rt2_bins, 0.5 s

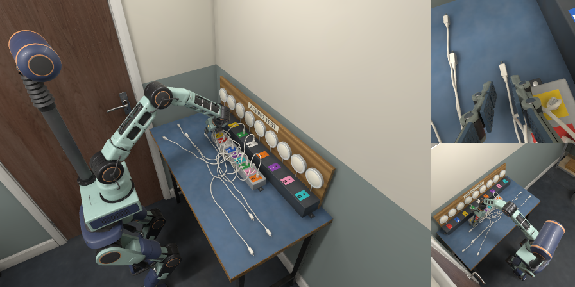R 598 223 84, 0 62 -78, 100 -1 -1, 24. Base. Camera 117 -855 1024, 32 67 -66, 89 -46 -4

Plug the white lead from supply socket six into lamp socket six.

0 128 161 92 128 128 128 222 128 128 128
